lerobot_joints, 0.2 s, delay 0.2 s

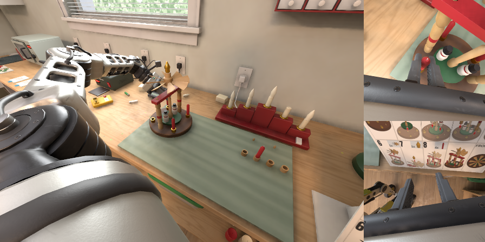R joints 140 98 -119 127 -81 80 -3, 367 -335 1095, 41 28 -87, 57 -82 0, 44. L joints 99 81 -122 52 -26 71 -96, 440 562 969, 47 -53 -71, -76 -66 -1, 13. Torso joints 445. Base. Head 49 41. Camera 96 63 1327, 50 57 -65, 75 -66 0
{"right_j1.pos": 139.9, "right_j2.pos": 97.9, "right_j3.pos": -119.1, "right_j4.pos": 126.7, "right_j5.pos": -80.9, "right_j6.pos": 80.1, "right_j7.pos": -2.9, "right_grip.pos": 40, "left_j1.pos": 98.6, "left_j2.pos": 80.5, "left_j3.pos": -122.1, "left_j4.pos": 52.2, "left_j5.pos": -26.2, "left_j6.pos": 70.6, "left_j7.pos": -96.4, "left_grip.pos": 12, "t1.pos": 444.9, "forward.pos": 0.0, "left.pos": 0.0, "turn_left.pos": 0.0, "pan.pos": 48.8, "tilt.pos": 40.7}

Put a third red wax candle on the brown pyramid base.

{"right_j1.pos": 140.0, "right_j2.pos": 97.9, "right_j3.pos": -119.1, "right_j4.pos": 126.7, "right_j5.pos": -80.9, "right_j6.pos": 80.1, "right_j7.pos": -2.9, "right_grip.pos": 40, "left_j1.pos": 96.0, "left_j2.pos": 79.7, "left_j3.pos": -122.2, "left_j4.pos": 51.2, "left_j5.pos": -23.9, "left_j6.pos": 69.9, "left_j7.pos": -98.3, "left_grip.pos": 0, "t1.pos": 444.9, "forward.pos": -0.1, "left.pos": 0.0, "turn_left.pos": 0.0, "pan.pos": 48.6, "tilt.pos": 40.7}
